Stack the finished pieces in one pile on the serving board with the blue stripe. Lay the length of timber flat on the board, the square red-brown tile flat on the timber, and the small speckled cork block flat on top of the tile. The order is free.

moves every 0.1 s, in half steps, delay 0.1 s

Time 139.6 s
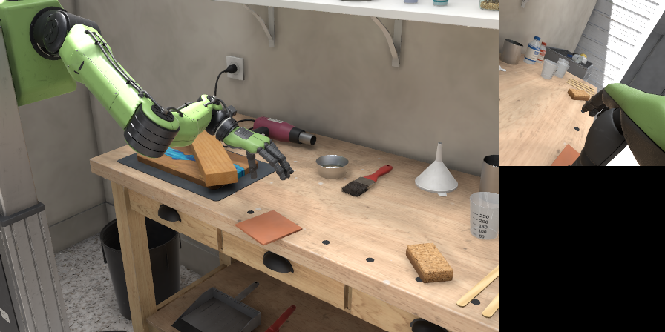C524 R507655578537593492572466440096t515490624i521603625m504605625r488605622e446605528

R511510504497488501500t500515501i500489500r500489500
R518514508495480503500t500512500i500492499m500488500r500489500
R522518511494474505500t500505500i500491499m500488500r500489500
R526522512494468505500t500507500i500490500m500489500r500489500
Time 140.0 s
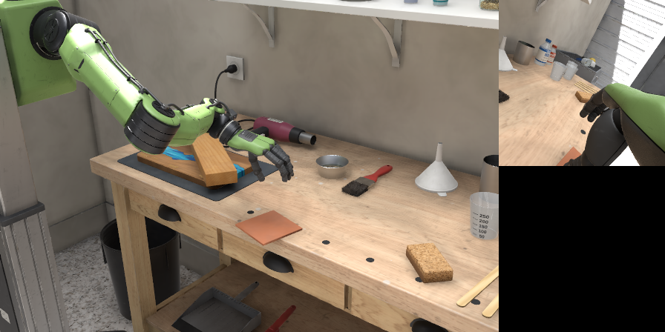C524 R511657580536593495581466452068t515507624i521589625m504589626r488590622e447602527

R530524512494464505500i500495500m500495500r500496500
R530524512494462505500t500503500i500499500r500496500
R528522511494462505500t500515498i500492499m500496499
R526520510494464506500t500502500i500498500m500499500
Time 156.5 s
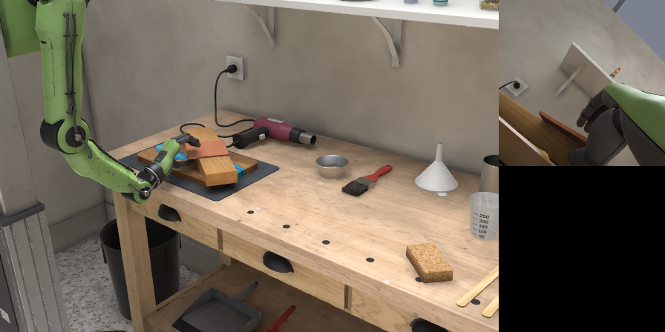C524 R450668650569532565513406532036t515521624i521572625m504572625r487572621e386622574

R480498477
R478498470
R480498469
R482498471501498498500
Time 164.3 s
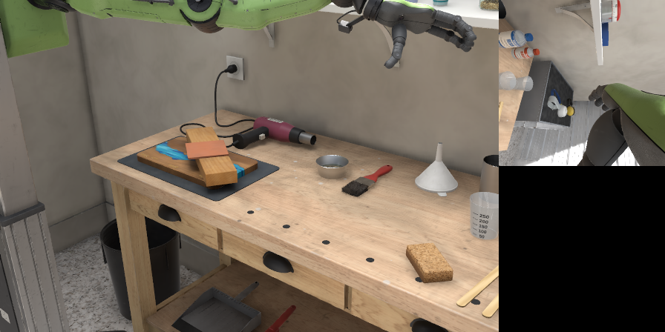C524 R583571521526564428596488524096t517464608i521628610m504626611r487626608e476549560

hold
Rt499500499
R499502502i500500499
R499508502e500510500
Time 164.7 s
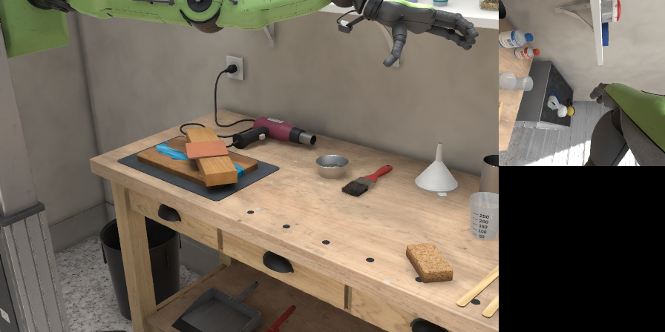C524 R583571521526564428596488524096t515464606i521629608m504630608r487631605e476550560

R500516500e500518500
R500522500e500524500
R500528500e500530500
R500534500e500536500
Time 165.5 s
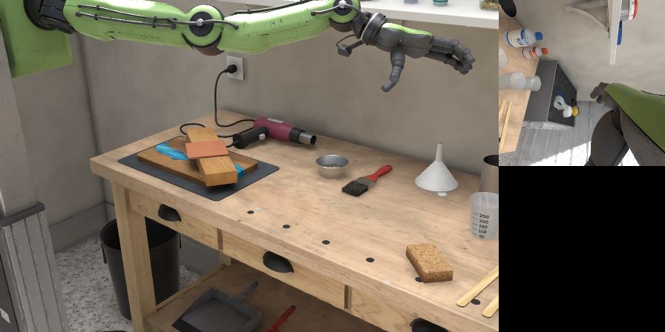C524 R583586521526564428596488524096t515464606i521630607m504630608r487631605e476564560

R500552500e500548500
R499546502e500546500
R497542501e500544500
R498540499e500544500
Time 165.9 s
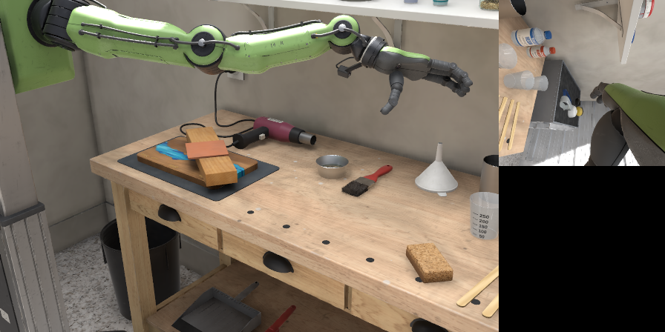C524 R583597521526564428596488524096t515464606i521630607m504630608r487631605e476574560

R498544499e500544500
R500542500e500544500
R499546502e500546500
R499542502e500546500
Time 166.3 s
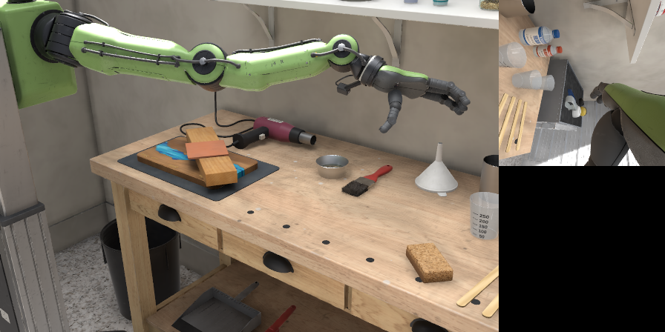C524 R583607521526564428596488524096t515464606i521630607m504630608r487631605e476584560

R499542502e500544500
R498544499e500544500
R498546499e500546500
R500544500e500544500
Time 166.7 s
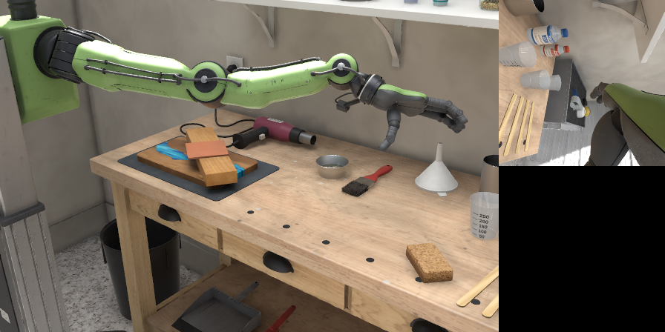C524 R583616521526564428596488524096t515464606i521630607m504630608r487631605e476592560

R500544500e500544500
R500544500e500546500
R497542501e500546500
R497542501e500546500
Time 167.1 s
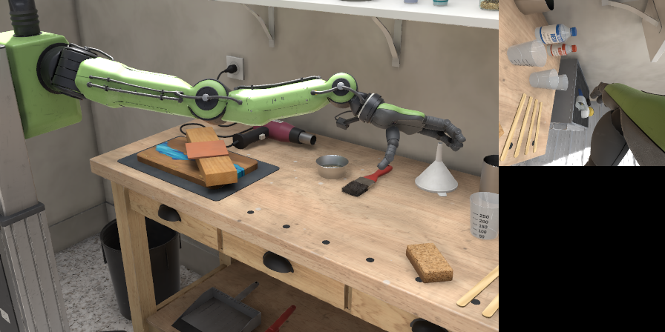C524 R583626521526564428596488524096t515464606i521630607m504630608r487631605e476601560

R500544500e500546500
R500546500e500546500
R500546500e500546500
R499544502e500546500
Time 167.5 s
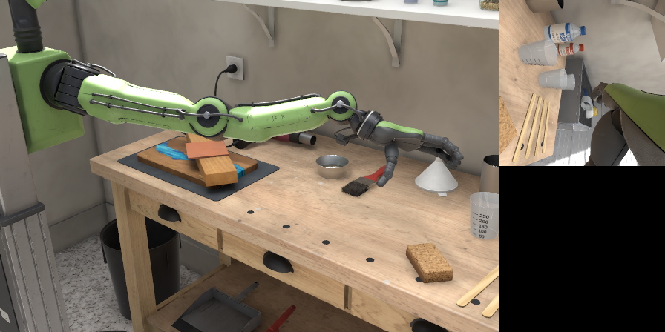C524 R583635521526564428596488524096t515464606i521630607m504630608r487631605e476611560

R499546502e500546500
R498544499e500546500
R498546499e500546500
R500542500e500544500
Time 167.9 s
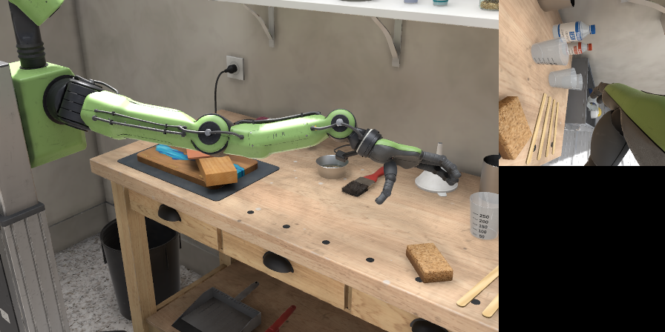C524 R583647521526564428596488524096t515464606i521630607m504630608r487631605e476624560

R499546502e500546500
R499544502e500546500
R500544500e500546500
R498544499e500544500
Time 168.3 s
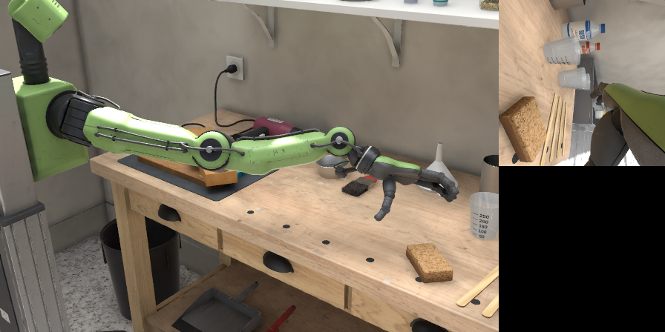C524 R583655521526564428596488524096t515464606i521630607m504630608r487631605e476631560

R498544499e500544500
R500542500e500544500
R500538500e500544500
R500534500e501542498
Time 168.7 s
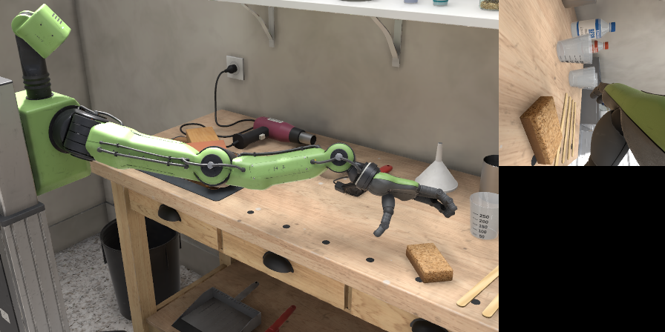C524 R583666521526564428596488524096t515464606i521630607m504630608r487631605e476643560

R500526500e501534498
R497520501e500524500
R497514501e500514500
hold
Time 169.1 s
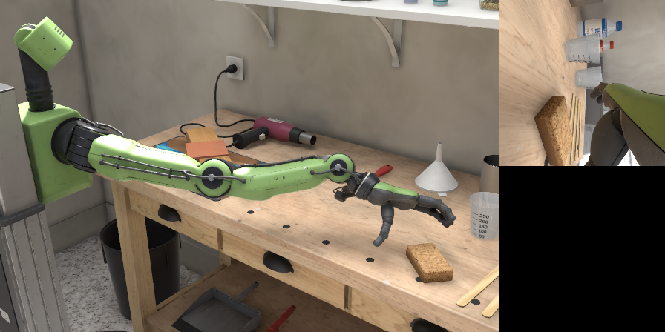C524 R583670521526564428596488524096t515464606i521630607m504630608r487631605e476649560

R500504500
hold
hold
hold
R500508500t500501501i500499501r500496503
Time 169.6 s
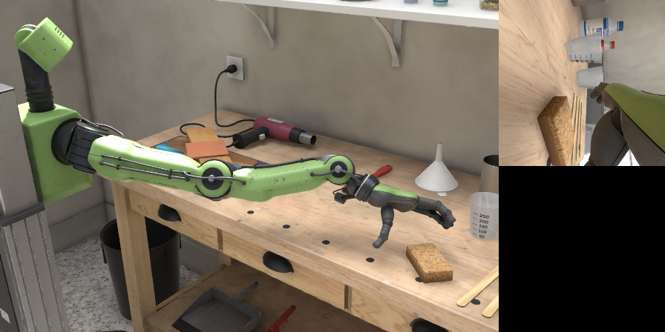C524 R583671521526564428596488524096t515464606i521630607m504630608r487631605e476649560

R500516500t500505504i500497502m500498501
R498526499500502500500t500502502i500500501m500500501
R497532501t500505504i500497502m500498501
R499532502t500510507i500494504m500496502
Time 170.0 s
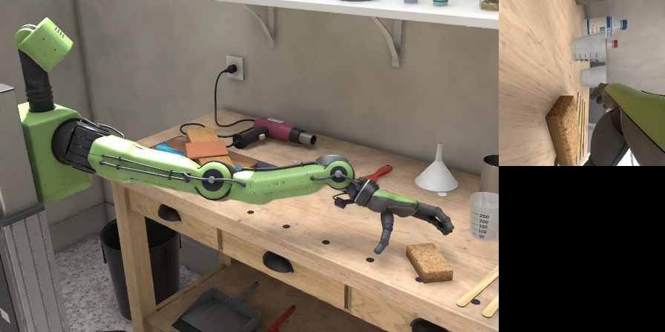C524 R583675520525564428597488523096t515467609i521628608m504630609r487627608e476650560

R500528500t500502503i500496504m500495504r500498502
R500522500m500497504
R500518500t500498499i500501500m500501500
Rt500498499i501500500m500499501
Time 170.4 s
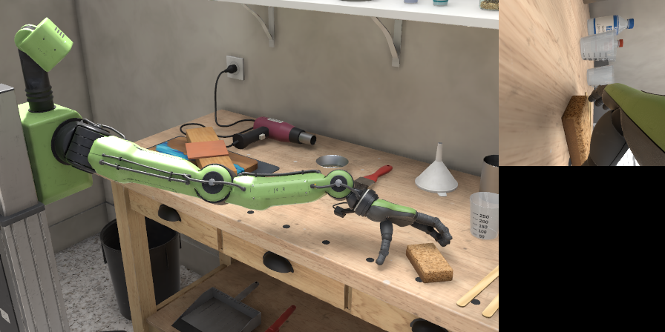C524 R583681520526564428597488523096t515470612i521624612m504625612r487625609e475653560

R499502502t500502501i500497502m500498501
Rt500499499i500499500m500499501
Rt500504503i500495504m500496504r500495504
Rt500503502
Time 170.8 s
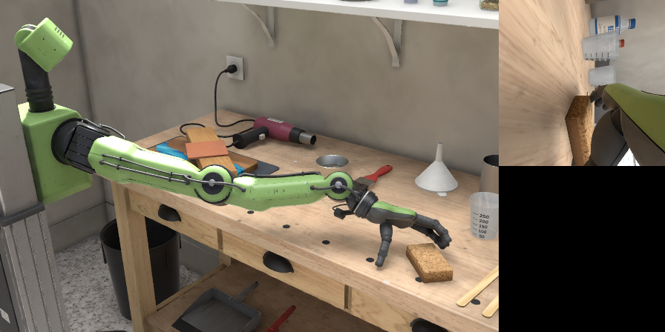C524 R583681521525564428597488523096t515470612i521622613m504624613r487625610e475653560

Ri500496503m500495504r500495504
Rt500502501i500495504m500494504r500495504
Ri500499500m500494504r500495504
Rt499502501i500501499m500495503r500494504
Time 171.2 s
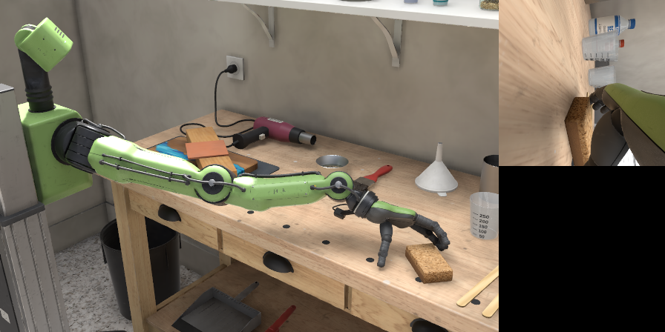C524 R583681521526564428597488523096t515475615i521617617m504616620r487617616e475653560

Rt500503502m500495503r500493504
Rt500504502m500495503r500493503
Rt500504503m500495503r500494503
Rt500504502m500495503r500495502
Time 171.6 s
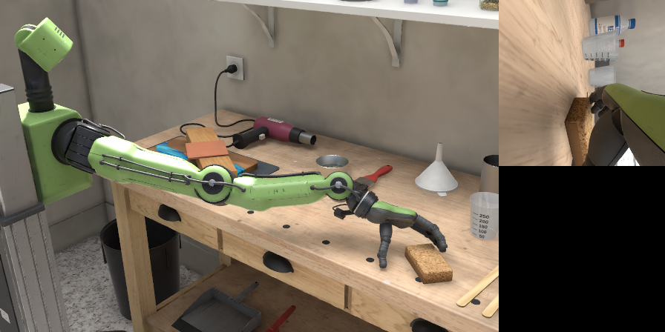C524 R583681521525564428597488523096t515479618i521619616m504610623r487609620e475653560

Rt500503502m500495502r500496501
Rt500503501m500494501r500496500
Rt500504503m500495500r500495500
Rt500504503m500495500r500495500
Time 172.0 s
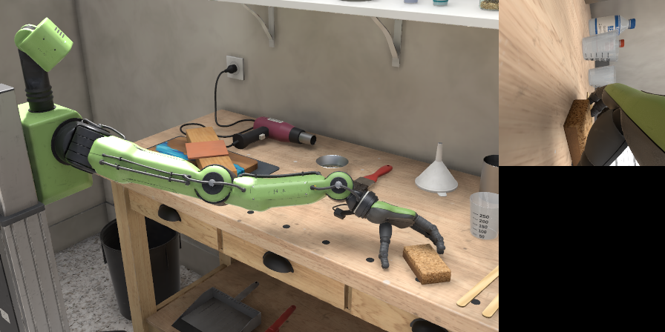C524 R583681521525564428597488523096t515483621i521619616m504604625r488603621e475653560

Rt500505502m500495500r500495500
Rt500507502m500495500r500495500
Rt500508502m500495500r500495500
Rt500509502m500495500r500495500
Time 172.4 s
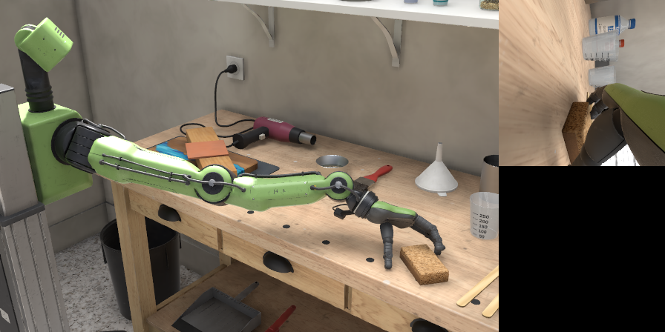C524 R583681521525564428597488523096t515489623i521619616m504598625r488597621e475653560

Rt500500501m500495500r500495500
Rt500497499m500495500r500495500
Rt500501500m500495500r500495500
Rt500506500m500495500r500495500
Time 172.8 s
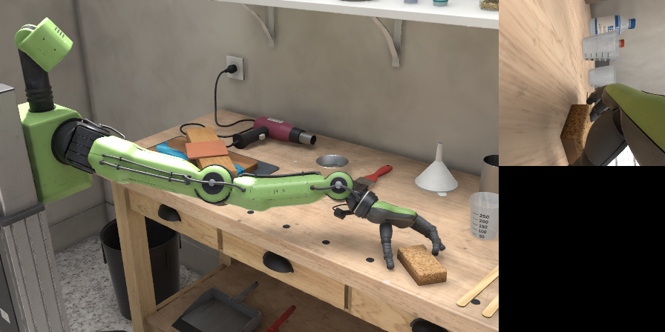C524 R583681521525564428597488523096t515492624i521619616m504592625r488591621e475653560

Rt500507500m500495500r500495500
Rt500505500m500495500r500495500
Rt500506500m500495500r500495500
Rt500506500m500495500r500495500
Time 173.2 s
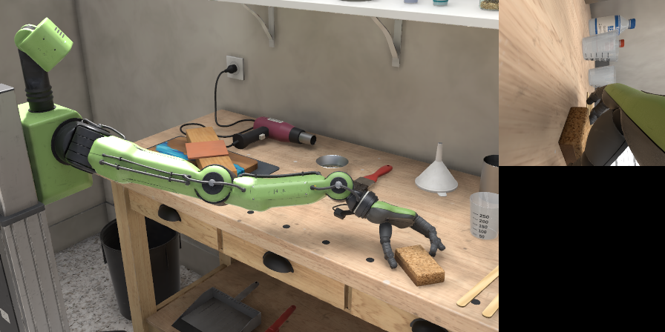C524 R583681521525564428597488523088t515500624i521619616m504586625r488584621e475653560

Rt500506500m500495500r500495500
Rt500506500m500495500r500495500
Rt500506500m500495500r500495500
Ri500498501m500499500r500517500
